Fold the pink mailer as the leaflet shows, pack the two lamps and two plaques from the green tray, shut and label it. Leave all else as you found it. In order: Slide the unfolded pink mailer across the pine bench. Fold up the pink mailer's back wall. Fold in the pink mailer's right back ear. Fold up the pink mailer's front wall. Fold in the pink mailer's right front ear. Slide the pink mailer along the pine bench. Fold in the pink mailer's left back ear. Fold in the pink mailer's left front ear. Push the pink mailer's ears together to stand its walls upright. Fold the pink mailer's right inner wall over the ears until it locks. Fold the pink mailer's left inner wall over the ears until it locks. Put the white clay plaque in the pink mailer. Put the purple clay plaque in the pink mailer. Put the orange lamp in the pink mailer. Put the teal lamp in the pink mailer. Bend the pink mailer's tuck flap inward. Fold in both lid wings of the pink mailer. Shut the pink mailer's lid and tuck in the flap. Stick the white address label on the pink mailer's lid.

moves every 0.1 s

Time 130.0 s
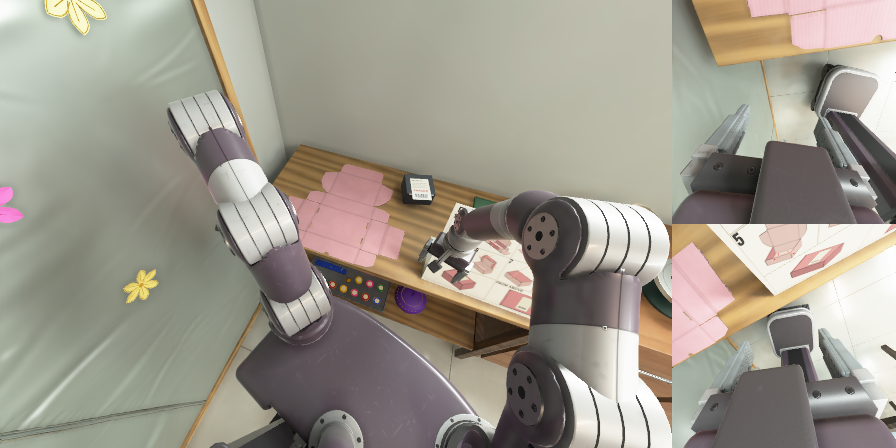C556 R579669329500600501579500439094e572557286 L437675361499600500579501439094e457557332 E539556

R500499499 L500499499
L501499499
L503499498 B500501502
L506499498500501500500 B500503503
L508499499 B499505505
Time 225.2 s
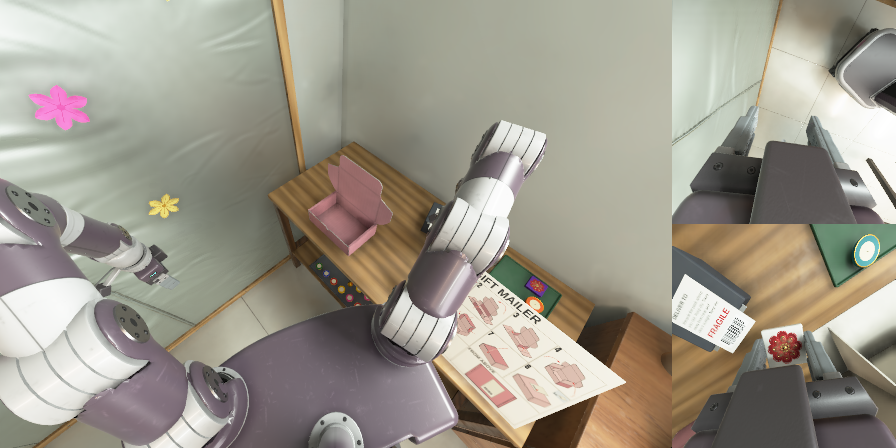C555 R601684362516598490534485407055e575569336 L384667319491599510578514438070e415552284 E480556

R449489498503496498500
R450491492504492496500
R450493488506489495500
R449494486506488495500e461485489
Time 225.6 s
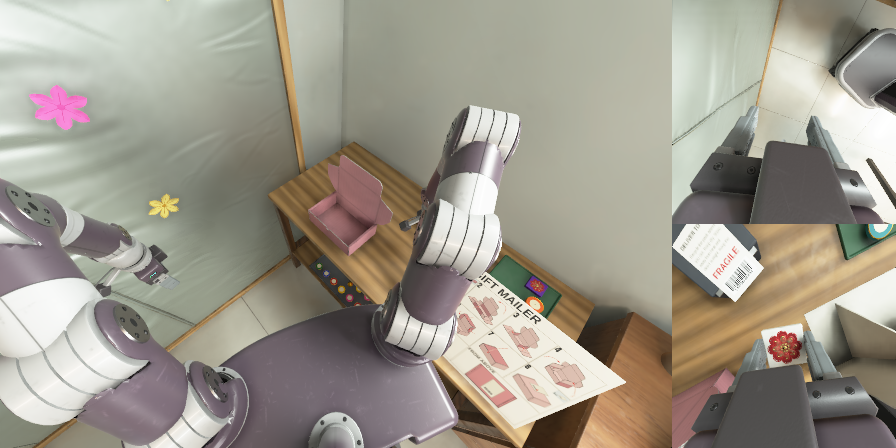C555 R580680359523597500545489411055e560561334 L384667319491599510578514438070e416552284 E480556

R448494487506488496500e459491482 Le500501501
R447494490505489497500
R447494494504489498500
R448494502503490500500
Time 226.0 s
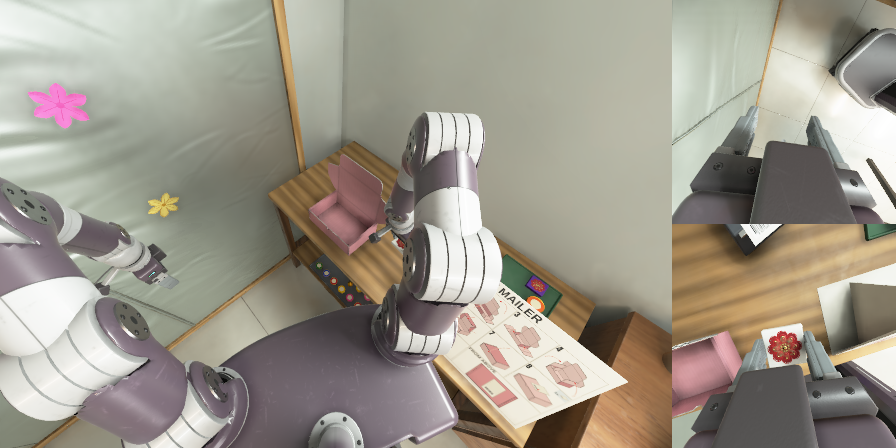C555 R557677356528595512559493420055e542557325 L384666319491599511578514438070e416551285 E480556

R449496510501492502500
R453501522501495502500
R457506533501496502500
R460509539501496503500
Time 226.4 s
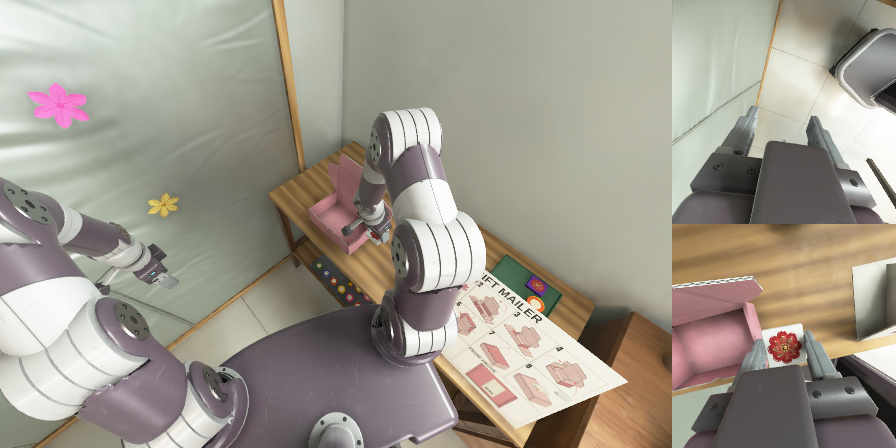C555 R537678366525596514565495424055e530559329 L384666319491599510578514438070e416551284 E480556

R463511541502497502500
R466512543502498502500
R468512543502498502500
R469513544503498501500
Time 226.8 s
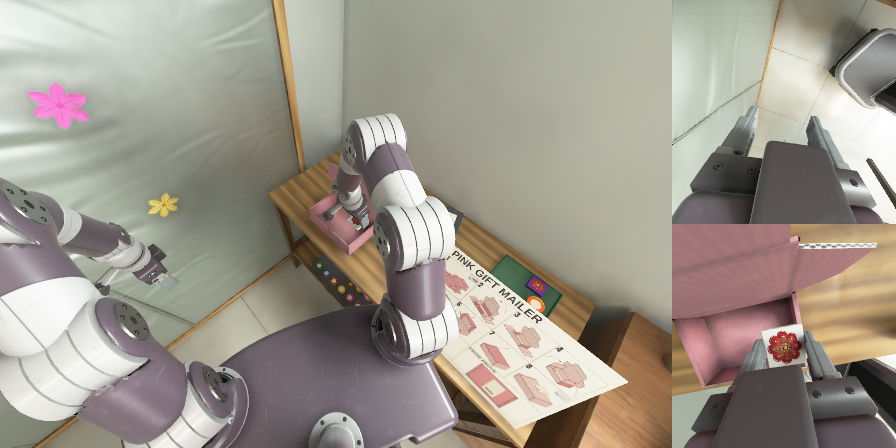C555 R522684384522596516567497426055e521568339 L384666319491599511578514438070e416551284 E480556

R470513544503498501500
R471513543
R473512541502498501500
R478511535
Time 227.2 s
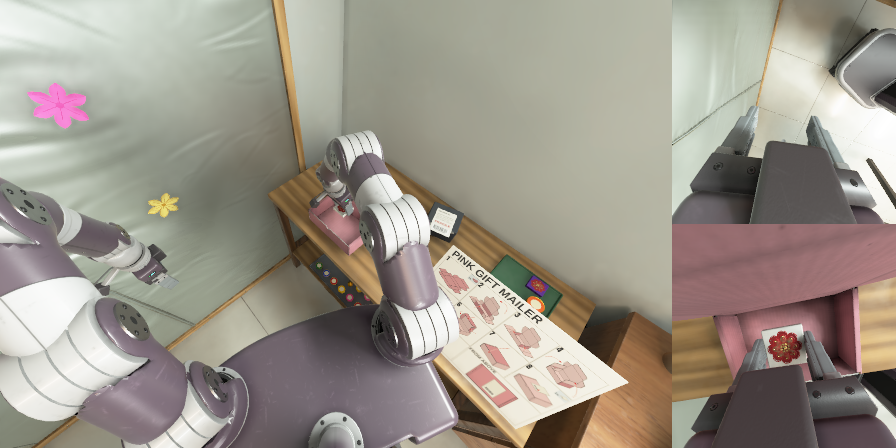C555 R511689400522596518569498427055e514582346 L384666319491599511578514438070e416551284 E480556

R483508527502499501500
R490504516
hold
hold
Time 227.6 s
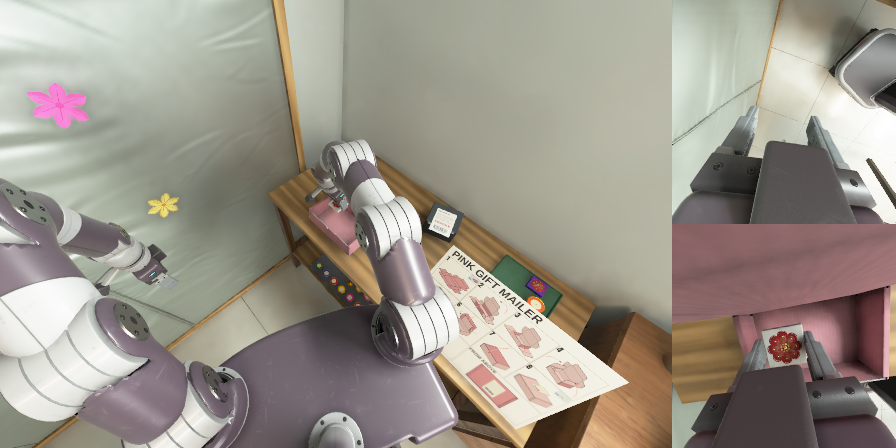C555 R506692407521596520569500428055e512589349 L384666318491599511578514438070e416551284 E480556

R500499499501500500500
hold
hold
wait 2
R502498499
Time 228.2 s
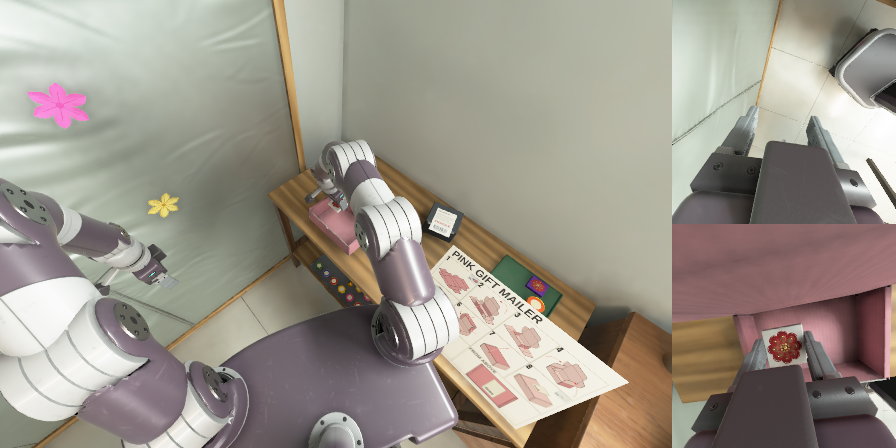C555 R506692408521596521569500428055e512589349 L384666319491599510578514438070e416551284 E480556

R503499500
R502499500
hold
hold
hold
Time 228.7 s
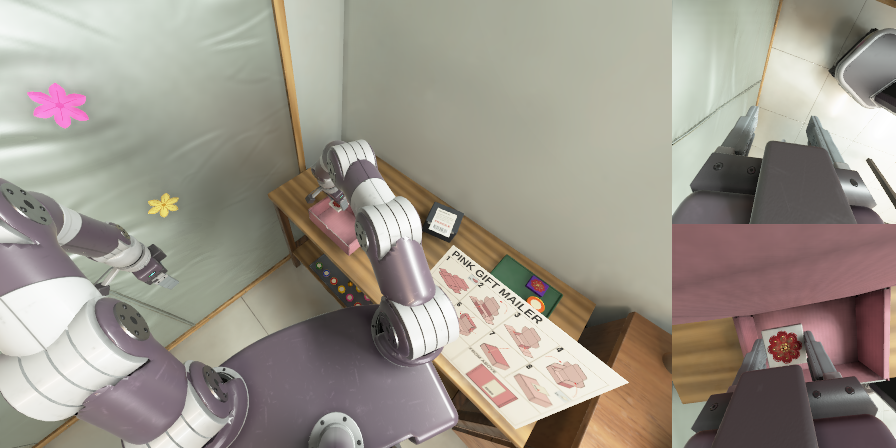C555 R506692408521596520569500428055e512589349 L384666319491599510578514438070e416551284 E480556

R506518505
R511536510500501500500
R509542508
R504538502
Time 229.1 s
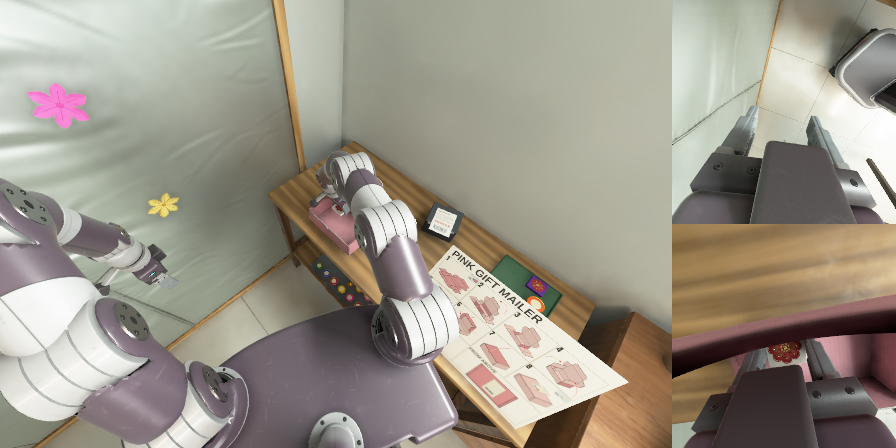C555 R509702411522596520568499427055e514601352 L384666319491599511578514438070e416551284 E480556

R501527499
R500515498
R500507499
R500502499500500500515
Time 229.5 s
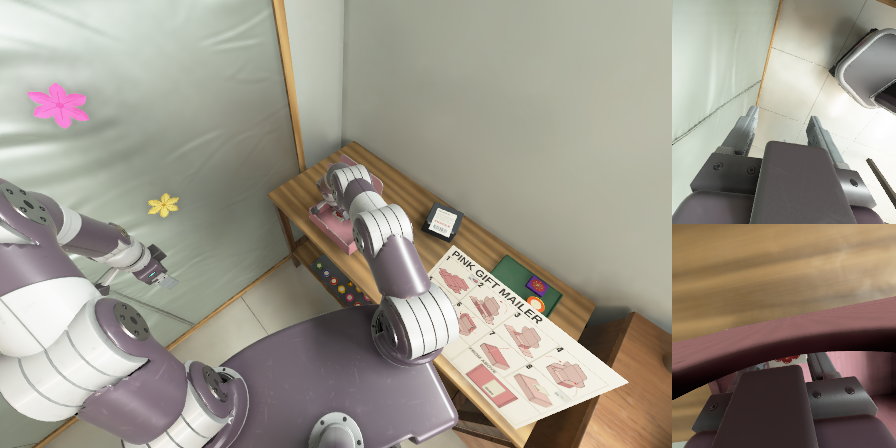C555 R509713411521596520569500427055e513609353 L384666319491599511578514438070e416551284 E480556

R501500499
hold
hold
R500495499
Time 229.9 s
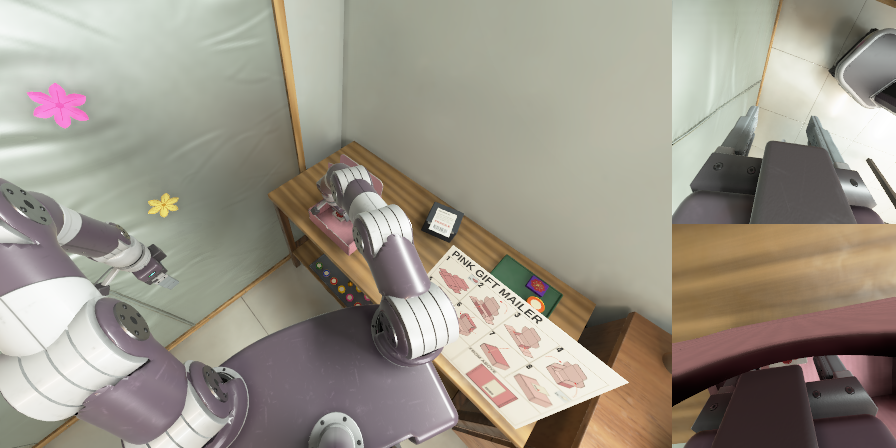C555 R509713411522596520569500427070e513609352 L384666319491599510578514438070e416551284 E480556

R499477498
R498458495
R502453486
R508459476499500500500e503449491 Le500501502
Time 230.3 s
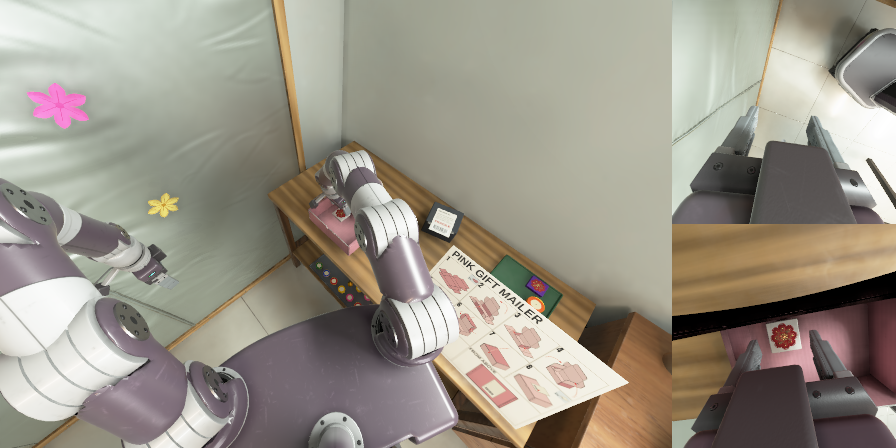C555 R509699408521595521569500427070e514595350 L384666318491599510578514438070e416551284 E480556

R518471466498501500500
R529482460497501499500
R535489458497501499500
R536491458497501499500
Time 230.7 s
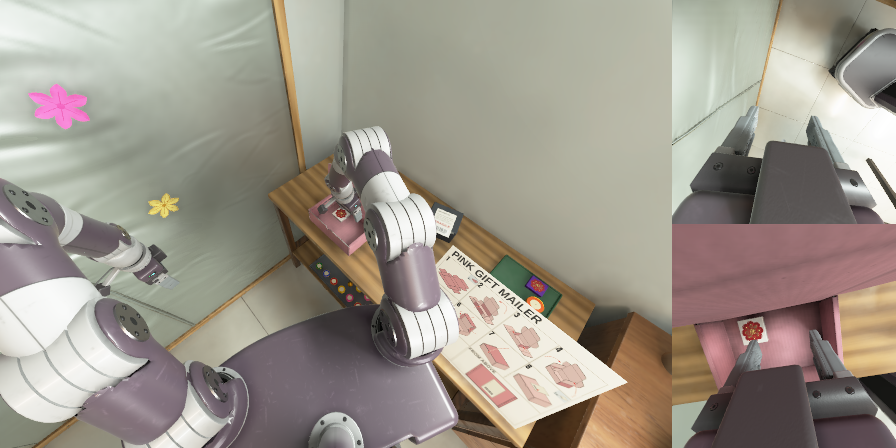C555 R518691395522596519568499427070e519578346 L384667319491599510578514438070e416551284 E480556

R536493458497501499500
R536493458497501499500
R537494458
R538494459498501499500
